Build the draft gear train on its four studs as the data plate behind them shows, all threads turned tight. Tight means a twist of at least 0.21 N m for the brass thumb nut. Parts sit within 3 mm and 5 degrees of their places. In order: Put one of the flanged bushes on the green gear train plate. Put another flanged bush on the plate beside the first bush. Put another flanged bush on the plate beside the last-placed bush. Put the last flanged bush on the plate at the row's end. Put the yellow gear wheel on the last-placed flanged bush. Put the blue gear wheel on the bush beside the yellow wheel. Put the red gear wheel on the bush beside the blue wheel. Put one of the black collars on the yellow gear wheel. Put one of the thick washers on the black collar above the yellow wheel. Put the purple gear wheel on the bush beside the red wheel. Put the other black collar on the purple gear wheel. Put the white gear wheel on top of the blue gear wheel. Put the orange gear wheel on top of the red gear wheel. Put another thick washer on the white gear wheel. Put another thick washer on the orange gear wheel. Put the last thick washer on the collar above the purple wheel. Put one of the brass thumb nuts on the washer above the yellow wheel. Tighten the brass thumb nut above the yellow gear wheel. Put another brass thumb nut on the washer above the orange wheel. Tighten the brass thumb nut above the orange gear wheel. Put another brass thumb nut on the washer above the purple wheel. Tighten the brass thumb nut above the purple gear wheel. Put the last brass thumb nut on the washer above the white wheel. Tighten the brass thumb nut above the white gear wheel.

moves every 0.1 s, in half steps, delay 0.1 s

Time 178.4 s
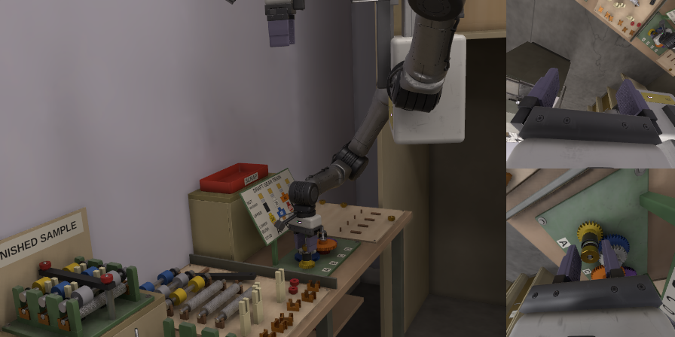C513 R528671683500600500415500553036e572616751 L513508557500600500517500599094e585485525

R500498500500384500500e450458525
R500498500500384500500
R500500500500386500500
R500500500500386500500
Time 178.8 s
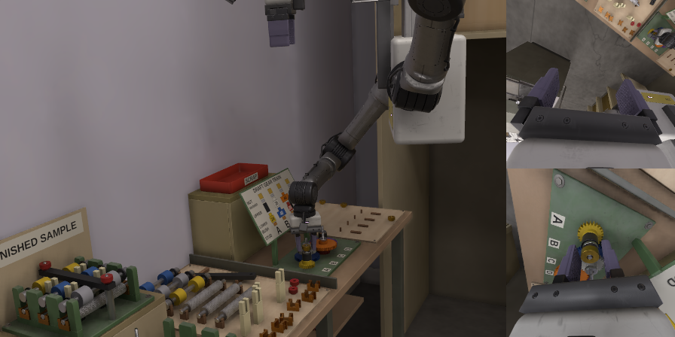C513 R528671683500600500403500474036e562608755 L513508557500600500517500599094e585485525

R500500500500400500500
R500500500500420500500
R500500500500450500500
hold
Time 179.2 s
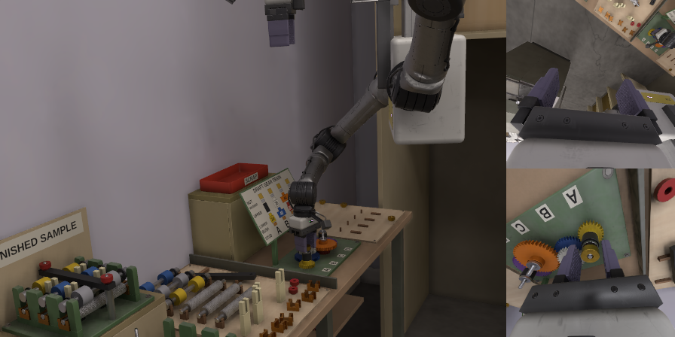C513 R528671683500600500439500421036e556603756 L513508557500600500517500599094e585485525

hold
R500500500500500498464
hold
R500500500500500500500
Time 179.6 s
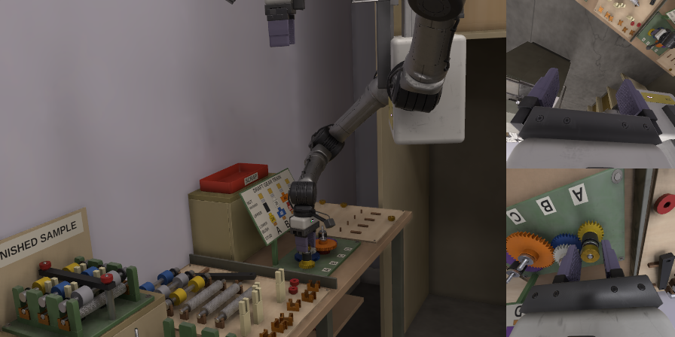C513 R528671683500600500443500418036e556602756 L513508557500600500517500599094e585485525

hold
hold
hold
R500500498500504500500
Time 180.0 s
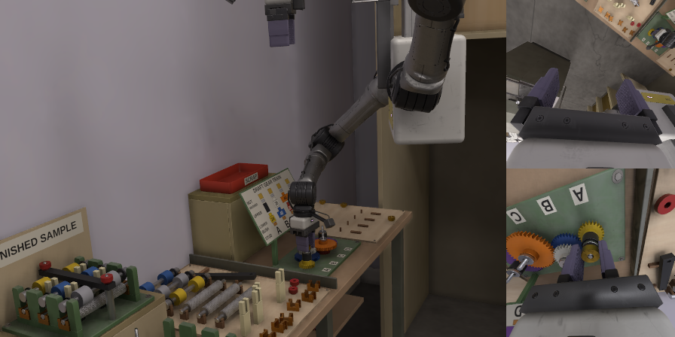C513 R528671683500600500443500418027e556602756 L513508557500600500517500599094e585485525

R500500498500538500500
R500500498500580500500
R500500498500608500500
R500500498500616500500
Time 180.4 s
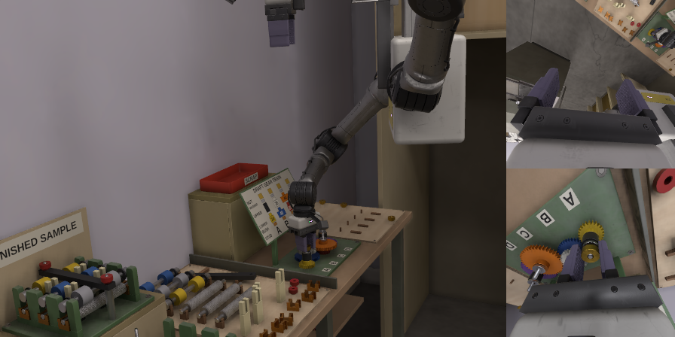C513 R528671683500600500412500452027e561607755 L513508557500600500517500598094e585485525

R500500498500616500500
R500500498500616500500
R498500498500618500500
R497500496500616500500
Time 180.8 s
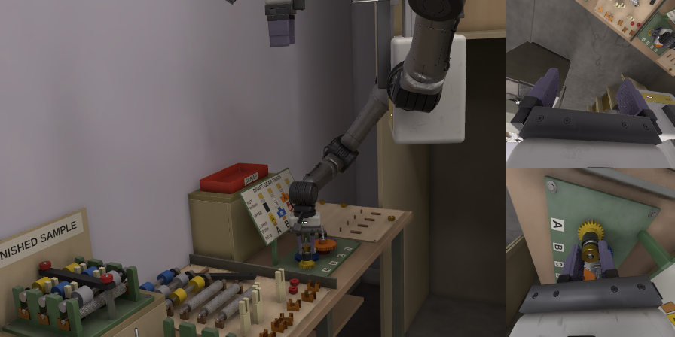C513 R529671683500600500405500532027e570615752 L513508557500600500517500599094e585485525

R497500496500616500500
R496500499500616500500
R496500499498618502500e545532468
R496500499500618502500
